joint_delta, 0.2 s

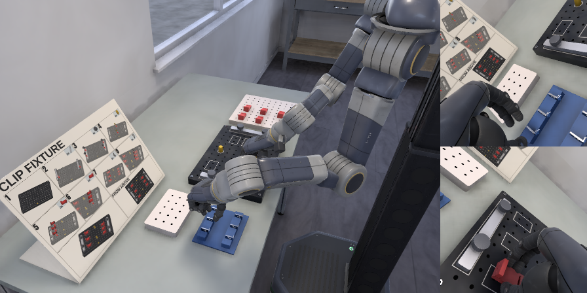R joints -39 30 -41 70 -17 -86 78, 368 174 36, -1 -1 -100, 100 -1 -1, 18, tips 14 31 125, 23 64 125, 6 64 125, -10 43 56, -22 42 50. L joints 60 20 -12 86 39 -93 -67, 410 435 81, 0 0 -100, -90 43 0, 20, tips 15 -29 124, 24 -64 125, 6 -64 125, -10 -40 66, -22 -39 59. Torso joints 724. Base. Camera 196 962 709, 28 -76 -59, -94 -35 1

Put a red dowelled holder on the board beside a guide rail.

R500496499494497509504485t503523492i499489497m500492497r500500500l501499501 L500501500498500500499501t500500500i500500500m500501500r500500500l500500500 B500500500
